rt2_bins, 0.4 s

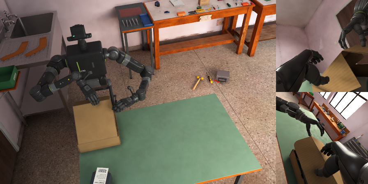R 388 30 248, 11 8 -99, 79 59 14, 61, tips 15 9 125, 21 85 126, 4 85 126, -13 85 122, -28 87 109. L 481 175 207, 27 -80 -53, -49 36 -79, 61, tips 14 -9 124, 21 -85 126, 4 -85 125, -13 -85 121, -27 -87 109. Base. Camera 1712 236 1499, -73 7 -68, 17 98 -8

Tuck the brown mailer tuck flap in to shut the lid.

0 128 128 127 129 128 128 93 128 128 128 128 128 128 128 128 128 128 128 128 128 128 128 177 122 139 177 135 137 93 128 128 128 128 128 128 128 128 128 128 128 128 128 128 128 128 128 128
